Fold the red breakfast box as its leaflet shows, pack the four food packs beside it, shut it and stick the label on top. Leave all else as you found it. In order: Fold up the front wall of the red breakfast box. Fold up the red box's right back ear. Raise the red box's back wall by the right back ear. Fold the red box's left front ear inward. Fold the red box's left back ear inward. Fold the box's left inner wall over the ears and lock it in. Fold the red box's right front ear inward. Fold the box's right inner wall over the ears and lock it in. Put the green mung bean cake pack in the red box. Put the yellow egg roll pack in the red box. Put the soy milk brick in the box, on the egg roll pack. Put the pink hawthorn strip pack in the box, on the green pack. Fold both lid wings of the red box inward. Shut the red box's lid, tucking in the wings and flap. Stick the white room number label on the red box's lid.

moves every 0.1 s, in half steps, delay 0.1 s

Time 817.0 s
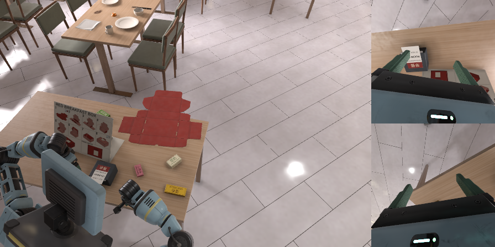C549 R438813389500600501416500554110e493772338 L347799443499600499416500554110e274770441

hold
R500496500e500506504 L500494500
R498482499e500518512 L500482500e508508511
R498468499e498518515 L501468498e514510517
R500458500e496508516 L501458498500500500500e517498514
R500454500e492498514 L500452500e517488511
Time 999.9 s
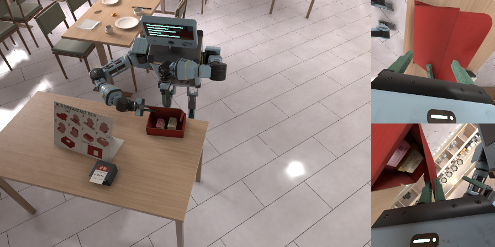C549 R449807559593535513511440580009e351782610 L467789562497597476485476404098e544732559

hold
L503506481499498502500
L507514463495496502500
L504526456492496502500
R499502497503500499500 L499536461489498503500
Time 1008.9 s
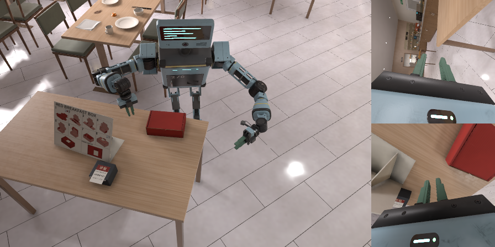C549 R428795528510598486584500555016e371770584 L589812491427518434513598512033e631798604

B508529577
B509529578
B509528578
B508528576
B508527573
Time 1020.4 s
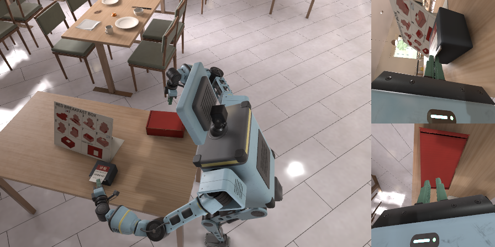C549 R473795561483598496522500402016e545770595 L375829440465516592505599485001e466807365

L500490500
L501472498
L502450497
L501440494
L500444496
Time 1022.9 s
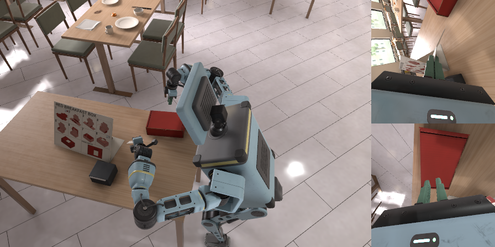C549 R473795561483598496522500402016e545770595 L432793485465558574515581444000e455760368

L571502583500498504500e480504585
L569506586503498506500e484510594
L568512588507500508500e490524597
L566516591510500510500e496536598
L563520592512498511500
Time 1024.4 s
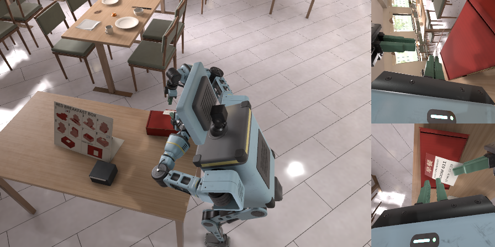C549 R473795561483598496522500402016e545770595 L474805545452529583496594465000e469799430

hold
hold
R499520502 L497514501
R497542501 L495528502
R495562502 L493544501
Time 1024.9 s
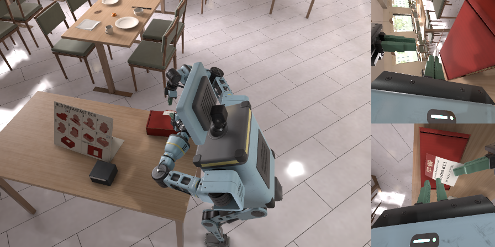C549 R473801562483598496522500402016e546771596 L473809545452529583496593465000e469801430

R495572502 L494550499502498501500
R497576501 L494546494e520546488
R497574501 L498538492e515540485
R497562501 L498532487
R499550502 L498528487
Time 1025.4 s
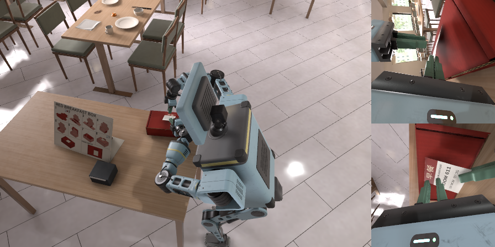C549 R472819562483599496522500402016e549776596 L472820544451529582496594465000e473811426

R500542500 L499516493
R500536500
R500520500
R500506500
hold
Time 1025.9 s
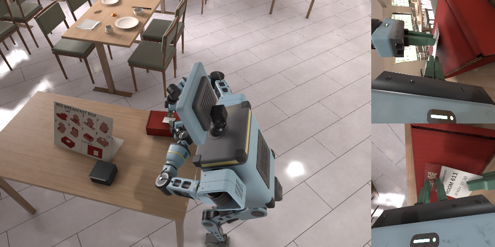C549 R472826562483598496522500402016e550778596 L472822543451528583496594465000e473812425

hold
hold
R500502500
R500506500
R500508500
R500506500
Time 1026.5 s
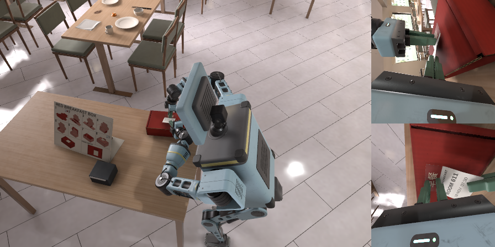C549 R472827562483598496522500402015e550779596 L472822543451529583496594465000e473812425

R500506500
L500500500
hold
hold
hold
L500496500499500502514
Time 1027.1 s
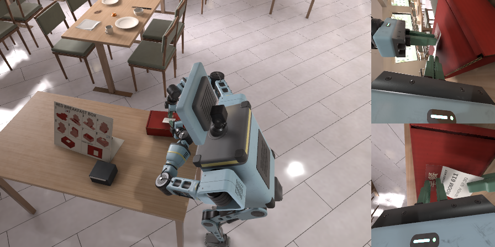C549 R472827562483598496522500402015e550779596 L472822543451529583496594465000e473812425

L500494500
L500494500500500500500
R500506500 L501496498
L507494488
L514490476498500499503
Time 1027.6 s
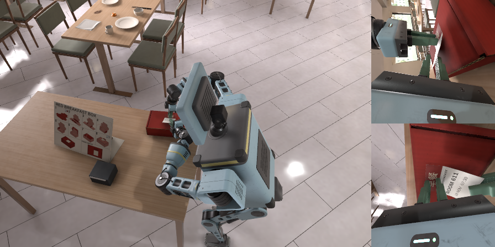C549 R472827562483598496522500402015e550779596 L473820542451529582496594465014e473812425

L523484463e490498481
L532474454500498500515e488498480
L540456444e488496480
L543444439500500500509e486492483
L536448447e488490489
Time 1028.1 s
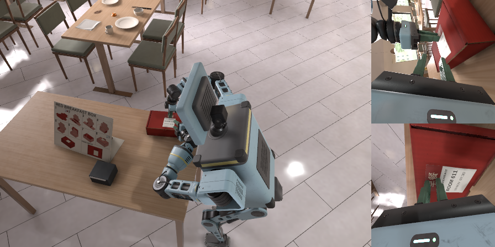C549 R472827562483598496522500402015e550779596 L483809526451529582496593464040e469811419

L528462463e493492496
L514478483
hold
L500500500
hold
R498498499
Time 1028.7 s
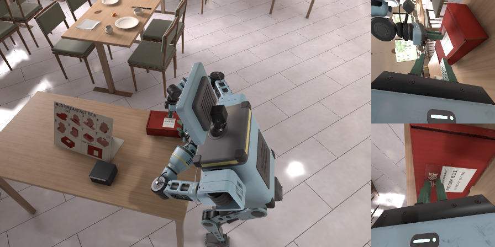C549 R472827562483598496522500402015e550779596 L486805523451529582496593464040e468810418

R500486488500502500500
R497476476500502500500
R495490463
R495510456
R497522469
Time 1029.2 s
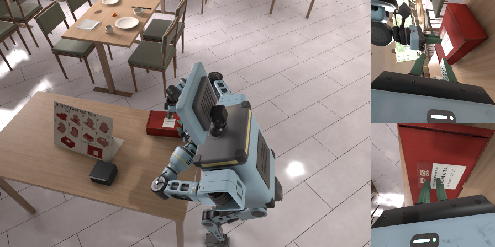C549 R471826554483598496521500402016e546780595 L486806523451529582496593464040e468810418

R499524486
R502516497
R501510498
hold
hold
R501490494
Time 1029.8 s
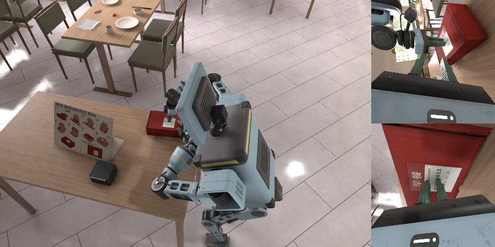C549 R471827553483598497521501402016e545781594 L486805523451529582496593464040e468810418

R499474486
R494482465
R493504450
R495520463
R498526483
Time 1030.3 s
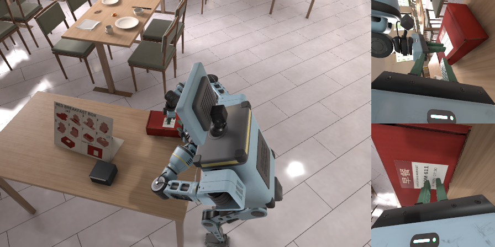C549 R470826544483599496521500402016e539783592 L486806523451529582496593464040e468810418

R500518496500500500500
hold
hold
R500480500
R502452505498500499512
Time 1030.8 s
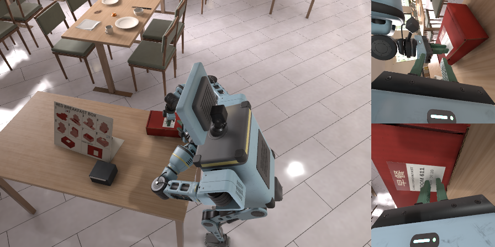C549 R470826544483599497521500402016e538783592 L486806523451529582496593464040e468810418

R504422525e510460510
R511408547500500500520e523456513
R513404562e530462512
R514412565500500500509e533466511
R514428558
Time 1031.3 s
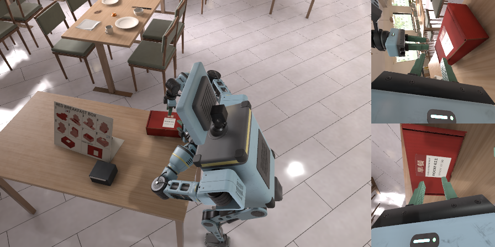C549 R473803556483598496521500402050e544773595 L486805523451529582496593464040e468809418

R511446543
R504472521
R501492507
hold
hold
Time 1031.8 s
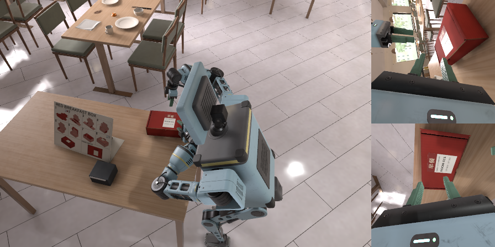C549 R474795562483598497521500402050e546771595 L486806523451529582496593464040e468809418

hold
hold
hold
hold
hold
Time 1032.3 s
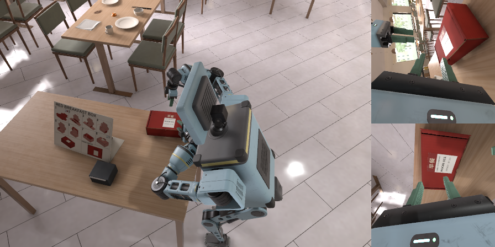C549 R474795562483598497521500402050e546771595 L486806523451529582496593464040e468809418

hold
hold
hold
hold
hold
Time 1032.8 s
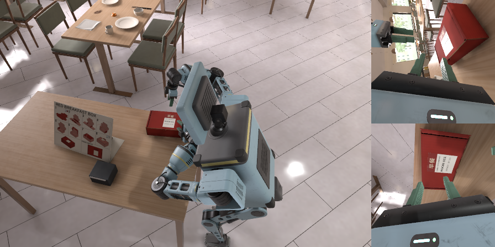C549 R474796562483598497521500402050e546771595 L486806523451529582496593464040e468809418

done
